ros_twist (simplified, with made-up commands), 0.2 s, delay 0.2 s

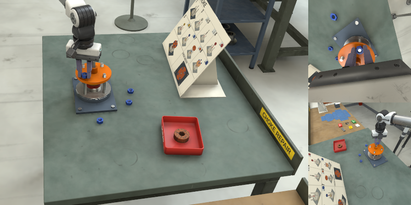R 633 -154 126, 0 0 -100, -86 51 0, 21. Base. Camera 323 -1219 896, 39 68 -62, 90 -43 10

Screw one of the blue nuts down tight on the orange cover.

twist: {linear: {x: 0.000, y: 0.000, z: 0.000}, angular: {x: 0.00, y: 0.00, z: -2.20}}
gripper: {position: 0.000}
cmd_vel: {linear: {x: 0.000, y: 0.000}, angular: {z: 0.00}}
